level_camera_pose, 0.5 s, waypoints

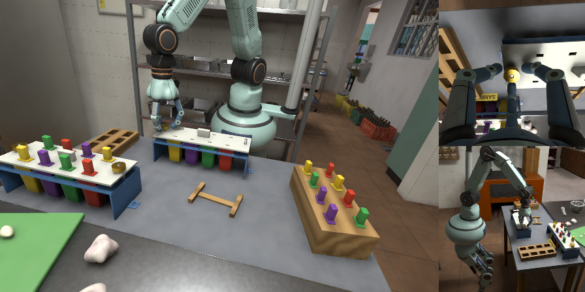R -159 268 653, 0 100 0, 70 0 -71, 39, tips 0 -28 146, 24 14 147, -24 13 147. Base. Camera 383, 4 45 89, 100 -8 0
R460567413500600500570500429039t500500500i500500500m500500500 B500500500

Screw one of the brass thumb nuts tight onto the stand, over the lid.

R460567413500600500597500523027t500507501i496498500m505497500
